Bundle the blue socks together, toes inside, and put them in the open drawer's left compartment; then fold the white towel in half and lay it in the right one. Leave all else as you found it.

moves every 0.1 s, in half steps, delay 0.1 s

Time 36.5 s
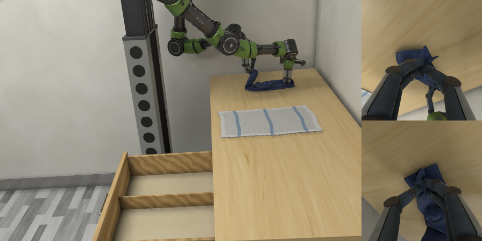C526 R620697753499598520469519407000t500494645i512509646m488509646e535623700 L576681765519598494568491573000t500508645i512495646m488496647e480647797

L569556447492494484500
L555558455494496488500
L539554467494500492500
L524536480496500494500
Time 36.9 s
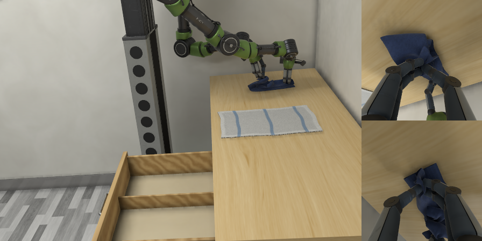C526 R620697753499598520469519407000t500494645i512509646m488509646e535623700 L588689755528596490564489576000t500508645i512495646m488496647e488648792

hold
hold
hold
hold
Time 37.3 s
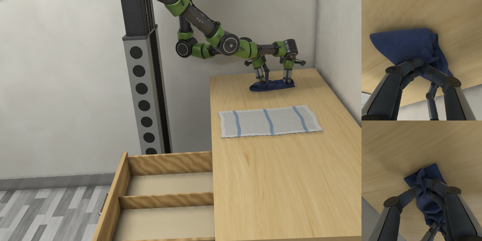C526 R620697753499598520469519407000t500494645i512509646m488509646e535623700 L591694753530595489564489576000t500508645i512495646m488496647e490648791

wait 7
Lt500490494i500506496m500506496
Lt500508499i500489500m500489500
Lt500523500i500475500m500476500
Lt500527501i500473501m500473501
Li500478500m500478500
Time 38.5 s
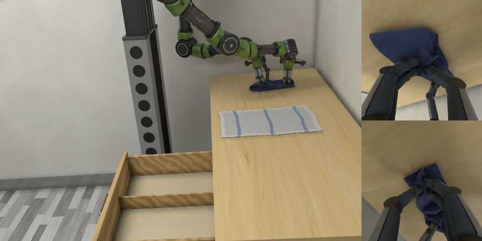C526 R620697753499598520469519407000t500494645i512509646m488509646e535623700 L591694753530595489564489576020t500520645i512482646m488483646e490648791

Lt500509500i500489500m500489500
Li500496500
L498498500
R498494498 L490476502
R498490498 L482448508
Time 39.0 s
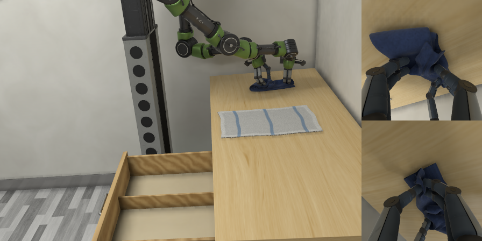C526 R620697753499598520469519407000t500494645i512509646m488509646e535623700 L591694753530595489564489576050t500534645i512467647m488467647e490648791

R496476498 L475426534506508500500
R492464500 L469422571512518500500
R488452500 L470438609520530500500
R484446500 L474460633526538498500
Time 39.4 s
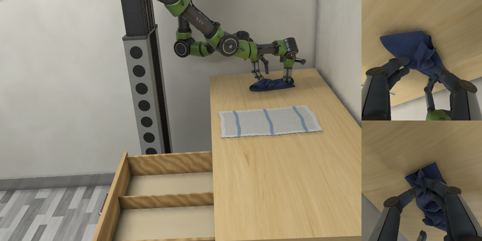C526 R620694753499598520469519407000t500494645i512509646m488509646e534624700 L588685758530595490567487573050t500534645i512467647m488467647e486648793

R474442498502500500500 L495478642528548499500
R462438499506500498500 L521488638530554503500
R442444497512502496500 L566494609526558512500
R424452497520502494500 L607498570522556520500
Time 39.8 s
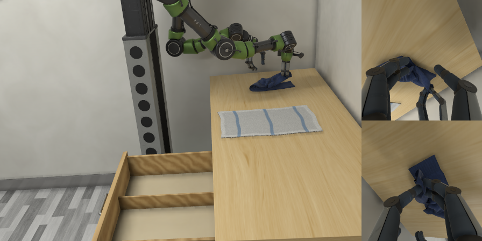C526 R616685753499598521469520407000t500494645i512509646m488509646e529629698 L586680780527596496583479552050t500534645i512467647m488467647e475647794

R406470496526502492500 L632506514516552526500
R394488496530502491500 L635514465513546530500
R390512496530502489500 L614524420507538528500
R390530496528502489500 L588530388504532526500
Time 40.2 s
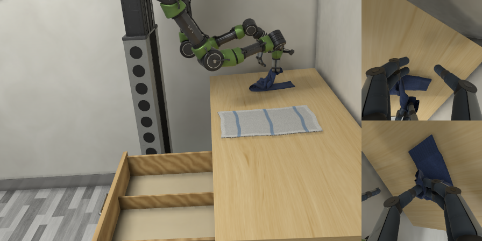C526 R603679753504594533469532411000t500494645i512509646m488509646e513639693 L605681786514599499596487523050t500534645i512467647m488467647e497648789

R400548496524500492500 L560536369502522518500
R414560498516500496500 L539542363500514512500
R436562497510500498500 L522542376
R454558499 L508540398
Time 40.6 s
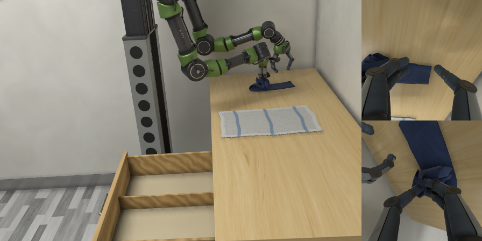C526 R587685753509589545470546416000t500494645i512509646m488509646e494646687 L617687767501600501600499509050t500534645i512467647m488467647e516646784

R472542501 L501528434
L497514464
hold
hold
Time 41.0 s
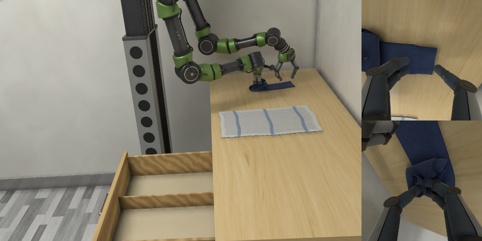C526 R581693753509588547470548417000t500494645i512508646m488509646e489647685 L619692754500600500600500508050t500534645i512467647m488467647e520644780

hold
hold
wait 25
Rt500516492i500488495m500488495 L498514498t500495500i500505500m500505500
Rt500508495i500494497m500494497 L496530498
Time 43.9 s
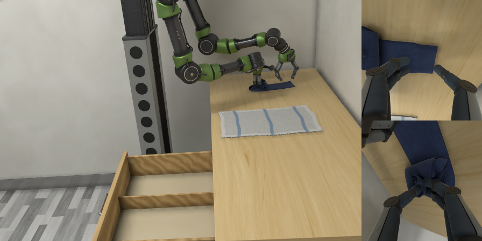C526 R581693753509588547470548417000t500494645i512508646m488509646e489647685 L619692753500600500600500508050t500534645i512467647m488467647e520644780

Rt500494499i500505500m500505500 L496540496i500505500m500505500
Rt500485501i500512501m500511501 L494538496t500495500i500505500m500505500
Rt500484501i500514501m500513501 L496530498t500495500i500505500m500505500
R498496498t500487501i500514501m500513501 L496522498i500505500m500505500
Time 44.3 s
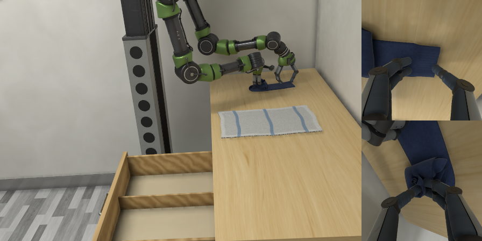C526 R581693753509588547470548417005t500489644i512510645m488511646e489647685 L619697753500600500600500508040t500529645i512472647m488473647e519644780

R496478490t500495500i500512501m500510500 L498512500t500496500i500505500m500505500
R496456476i500511502m500508501 Lt500496500i500505500m500505500
R495430456 Lt500496500i500505500m500505500
R499416438498500500500t500504499i500499500m500498500 Lt500496500i500505500m500505500
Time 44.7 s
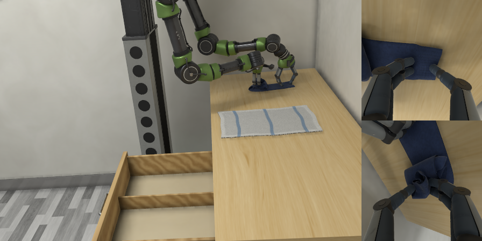C526 R581690752509588547470548417029t500477645i512523646m488524646e488647685 L618700753500600500600500508030t500524645i512477646m488478647e519644780

R504422420488496502500t500510497i500490498m500490498 Lt500496500i500505500m500505500
R512442406476494502500t500516494i500484496m500485496 Lt500496500i500504500m500505500
R520464392466490505500t500500501i500499500m500499500 Lt500496500i500504500m500505500
R526478379462490505500t500492502i500503501m500503501 Lt500496500i500504500m500504500
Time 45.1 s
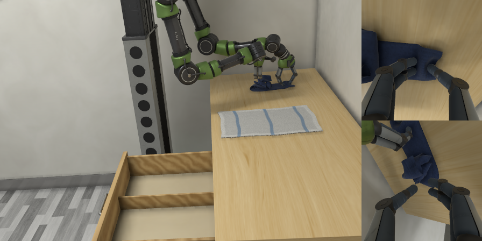C526 R581678740508590543471543415015t500486643i512518645m488518645e488647683 L618700752500600500600500508020t500520645i512482646m488483646e519644780

R528484373462490507500t500489504i500506502m500506502 Lt500496500i500504500m500504500
R528486371462490507500 Lt500496500i500504500m500504500
R528488371462490505500 Lt500496500i500504500m500504500
R526488373462490505500 Li500504500m500504500
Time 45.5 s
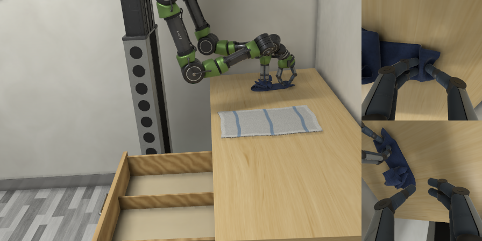C526 R585676720504597524475524406025t500479645i512521646m488520646e495646682 L619700752501600500600499508011t500515645i512486646m488487646e519644780

R524488386464490505500 Lt500496501i500504501m500504501
R520490406470492505500 Li500504501m500504501
R513494438480494502500 Lt500496500i500504500m500504500
L496502500t500495500i500506500m500506500
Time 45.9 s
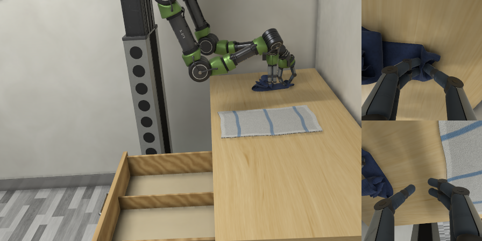C526 R589674700500600505480505402026t500478646i512521646m488521646e503644680 L619700752501600500600499508003t500511646i512490647m488491647e519644780

R500498490 L490484500t500495500i500506500m500506500
R498498498498500500500 L482460500t500495500m500506500
L470436501t500499499i500507499m500506499
L458420501t500491496i500507497m500508496
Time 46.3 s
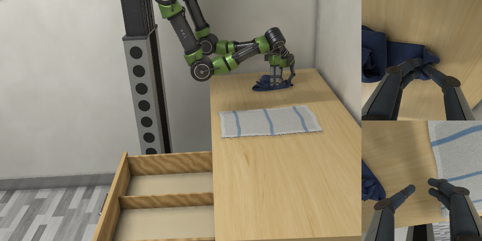C526 R591674696500600500482500402026t500478646i512521646m488521646e505643680 L618698752500600500600500508000t500509647i512494648m488495648e518645780

L440422501t500484492i500512494m500513493
L426434501t500479490i500515492m500516492
L414450500m500516492
L408464500
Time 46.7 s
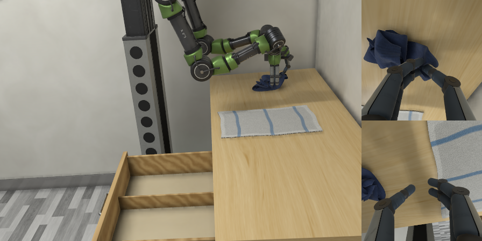C526 R590674696500600500481500402026t500478646i512521646m488521646e504643680 L609686753501600500600499508000t500508646i512496647m488496648e512646782

L402476500
L400488500
L400500502
L400512502
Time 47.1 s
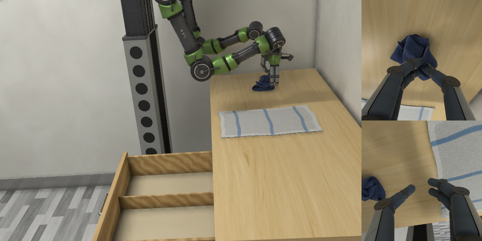C526 R590674696500600500481500402026t500478646i512521646m488521646e505643680 L594681752501600500600499508000t500508646i512496647m488496648e500648786

L402522500
L404530500
L408540500
L416548500
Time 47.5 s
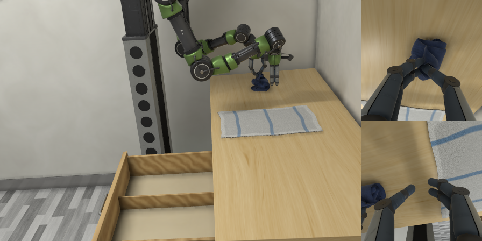C526 R590674696500600500481500402026t500478646i512521646m488521646e505643680 L578684753501600500600499508000t500508646i512496647m488496648e487648793

L430552501
L446550501
L466536501
hold
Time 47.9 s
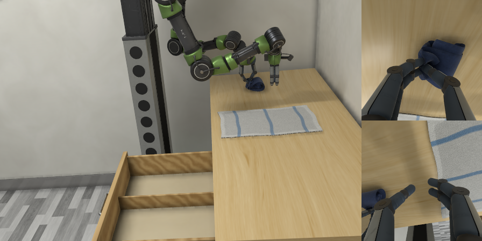C526 R590674696500600500481500402026t500478646i512521646m488521646e505643680 L566692753500600500600500508000t500508646i512496647m488496648e478647800

hold
hold
hold
hold
hold
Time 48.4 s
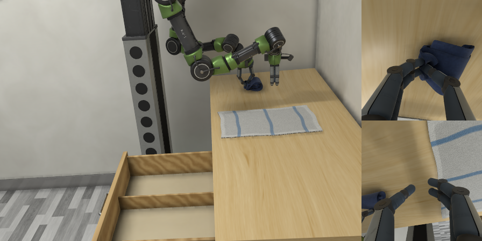C526 R590674696500600500481500402026t500478646i512521646m488521646e505643680 L564694753500600500600500508000t500508646i512496647m488496648e476646801

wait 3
R498494502t500493500i500507500m500507500 Lt500482491i500513493m500515493
R498492502t500485500i500515500m500515500 Lt500492495i500504496m500505496
R498488506t500478500i500523500m500523500 Lt500506499i500491499m500491499
R496488510500498500500t500474500i500527500m500527500 Lt500513500i500485500m500485499
R494488520t500472500i500528500m500528500 Lt500515500i500484500m500484499
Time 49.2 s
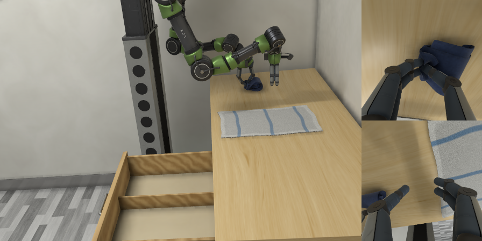C526 R590673696500600500481500402058t500462646i512537647m488537647e505643680 L564694752500600500600500508000t500509645i512493646m488493646e476646801

R493490530500496500500t500475500i500524500m500524500 L498496500t500513500i500489500m500489500
R491492546500494500500t500478499i500520500m500520500 L498476500t500509500i500495500m500495500
R487494562500492500500t500485499i500515499m500515499 L498452504i500499500
R484496582500490500500 L492424518
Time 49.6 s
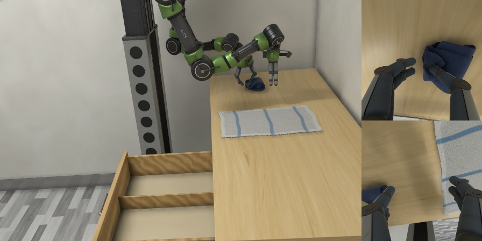C526 R589671702500600500484500401118t500431646i512566647m488566647e505643681 L564693753500600500600500508028t500524645i512480646m488480646e476646801

R480500600500488500500 L485412540t500497500
R476502620500484500500i500502500m500502500 L473418571
R473504637500482500500 L466432595t500496500
R471506649500482500500 L462452607502490500500
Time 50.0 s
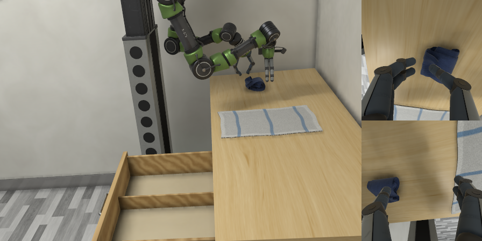C526 R587671718500600499491499400126t500426645i512573646m488573646e505643685 L562679760500600500600500508026t500523645i512480646m488480646e474646802

R469508653502482500500 L462466607502478500500
R471510647502482500500 L464478599502468500500
R472512633502482500500 L468486587502464502500
R478512606502486498500 L477492558502472502500
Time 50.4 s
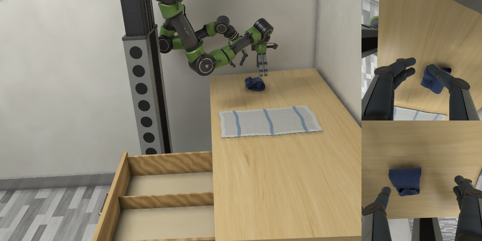C526 R582673743499600499501499400126t500426645i512573647m488573647e506642693 L556674777500600500598500519025t500522645i512480646m488480646e461642801

R481512576502490498500
R489508544
hold
hold
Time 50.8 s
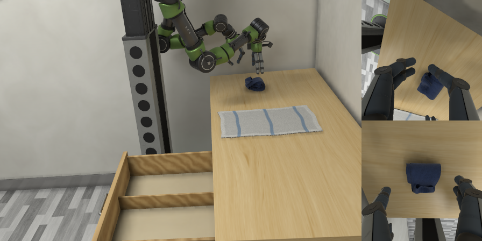C526 R580675755500600499507499400126t500426645i512573647m488573647e507641698 L554673783499600500596500529025t500522645i512480646m488480646e457641799

hold
hold
hold
R502532490t500505500i500495500m500495500
R504564484
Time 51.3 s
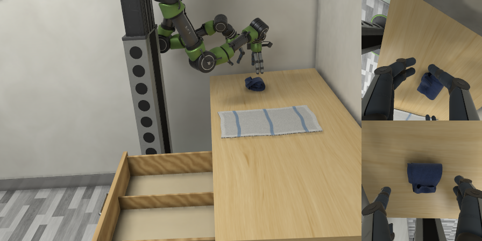C526 R579675756500600500507500400126t500426645i512573647m488573647e507641698 L554673783499600501596500529025t500522645i512480646m488480646e457641799

R504600484500498502500t500505500i500495500m500495500
R502612490t500501500i500499500m500499500
R498606494t500508502i500494501m500494501
R496588496t500503501i500498501m500498501
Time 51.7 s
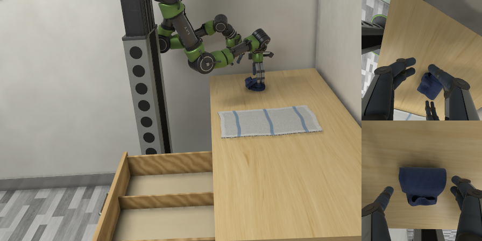C526 R580690754499600500508500400120t500431646i512568647m488568647e506641697 L554673782499600501596500529025t500522645i512480646m488480646e457641799

R496554498t500510502i500492502m500492502
Rt500497499i500502499m500502499
R498508500t500503500i500497500m500497500
Rt500495498i500503498m500503498
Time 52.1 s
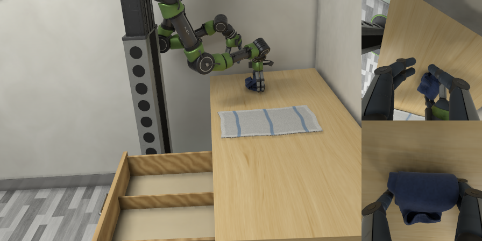C526 R580699753499600500508500400110t500437647i512563648m488563648e505642696 L554673782499600501596500529025t500522645i512480646m488480646e457641799

Ri500502499m500502499
hold
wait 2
R498498498
Rt500505500i500496500m500496500
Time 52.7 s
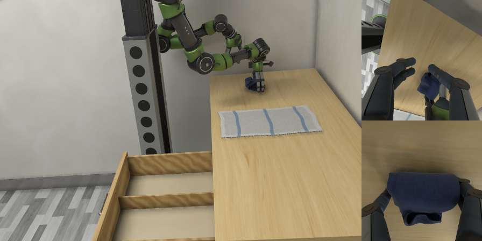C526 R580700754499600500508500400115t500433645i512565647m488565647e505642696 L554673782499600501596500529025t500522645i512480646m488480646e457641799

Rt500512500i500488500m500488500
Rt500512500i500488500m500488500
Rt500512500i500488500m500488500
Rt500512500i500488500m500488500
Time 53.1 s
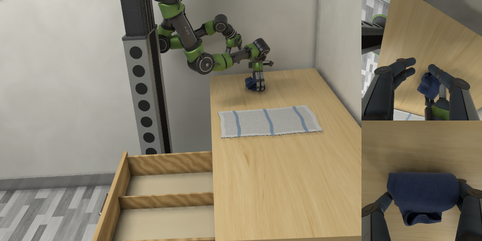C526 R580700753499600500508500400094t500444645i512555647m488555647e505642696 L554673782499600501596500529025t500522645i512480646m488480646e457641799

Rt500512500i500488500m500488500
Rt500512500i500488500m500488500
Rt500512500i500488500m500488500
Rt500512500i500488500m500488500
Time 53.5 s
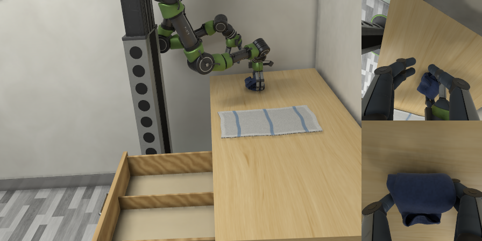C526 R580700753499600500508500400067t500458646i512542647m488542647e505642696 L554673782499600501596500529025t500522645i512480646m488480646e457641799

Rt500512500i500488500m500488500
Rt500512500i500488500m500488500
Rt500512500i500488500m500488500
Rt500504499i500497499m500497499
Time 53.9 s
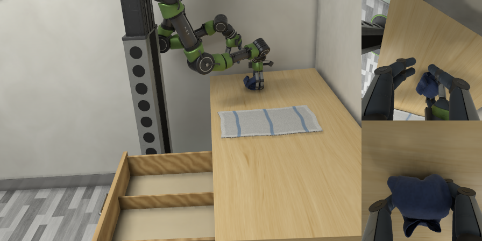C526 R580700753499600500508500400041t500471646i512529647m488528647e505642696 L554673782499600501596500529025t500522645i512480646m488480646e457641799

Rt500511497i500492498m500492498
Rt500517494i500487496m500487496
Rt500518494i500485496m500486496
Rm500489497
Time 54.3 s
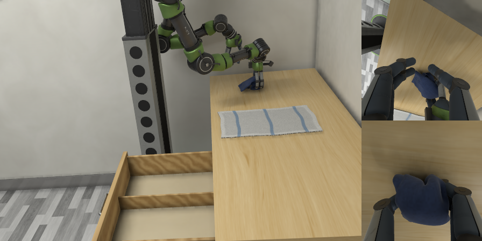C526 R580700753499600500508500400018t500484642i512519645m488519645e505642696 L554673782499600501596500529025t500522645i512480646m488480646e457641799

Rt500507498i500493499m500492499
Rt500502501i500498501m500496501
Rt500499502i500500502m500499501
Ri500501501
Rt500499501m500499500
Rm500500501
Rt500499501i500501501
Rt500499501
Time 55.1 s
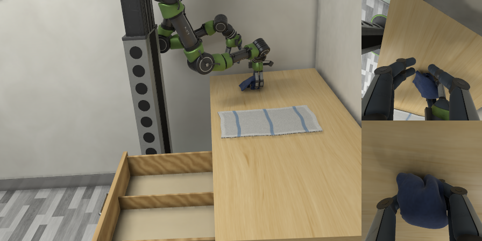C526 R580700753499600500508500400016t500484644i512517646m488517646e505642696 L554673782499600501596500529025t500522645i512480646m488480646e457641799

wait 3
R498496500
R498482500
R498464500
R498440498
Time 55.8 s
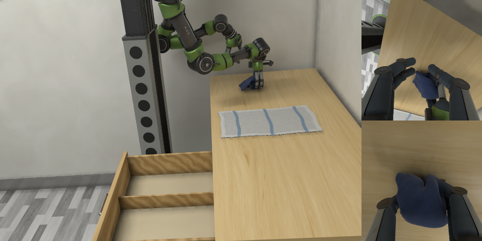C526 R580698754499600500508500400017t500483645i512518646m488517647e505642696 L554673782499600501596500529025t500522645i512480646m488480646e457641799

R498426498
R498420498
R498426500
R498448500
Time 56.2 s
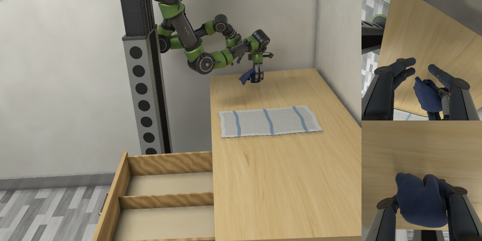C526 R580687753500600500508500400017t500483645i512518646m488517647e505642696 L554673782499600501596500529025t500522645i512480646m488480646e457641799

hold
hold
R498496498
hold
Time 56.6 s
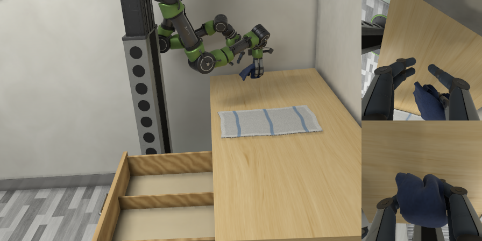C526 R580682754499600500508500400017t500483645i512518646m488517647e506641697 L554673782499600501596500529025t500522645i512480646m488480646e457641799

hold
hold
hold
hold
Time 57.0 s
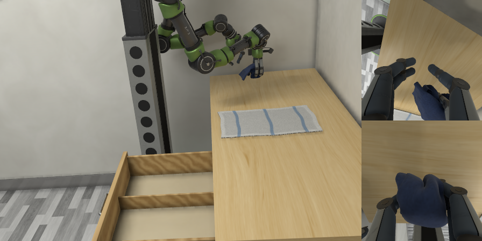C526 R580682753499600500508500400017t500483645i512518646m488517647e506641697 L554673782499600501596500529025t500522645i512480646m488480646e457641799

R481496466502506498500
R463492429502510496500
R440490387504516492500
R427486363504518490500
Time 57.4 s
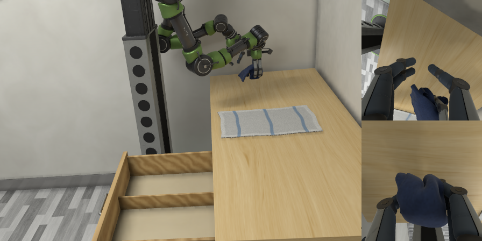C526 R577682747501600501505501400017t500483645i512518646m488517647e503643694 L554673783499600500596501529025t500522645i512480646m488480646e457641799

R421486349504520490500
R421486343504522492500
R425488339502522492500
R431490337502522494500
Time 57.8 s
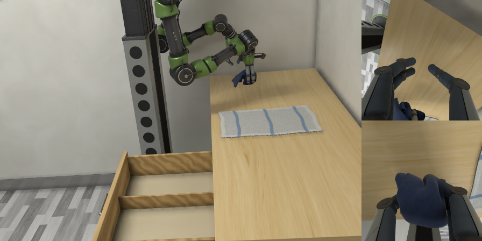C526 R565680723507600503493504400017t500483645i512518646m488517647e483648683 L554673782499600501596500529025t500522645i512480646m488480646e457641799

R441494335500530496500
R449496333498540498500
R459498331496546500500
R463500327496548500500
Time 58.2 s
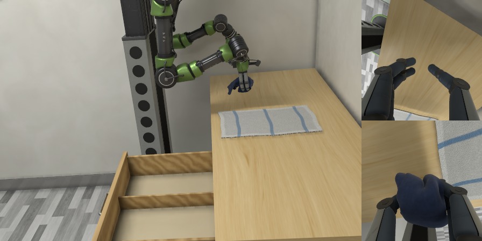C526 R556678696510599503476505403017t500483645i512518646m488517647e465648680 L554673782499600501596500529025t500522645i512480646m488480646e457641799

R467500327496546500500
R469500327496546500500
R469502327496546502500
R469502325496546502500
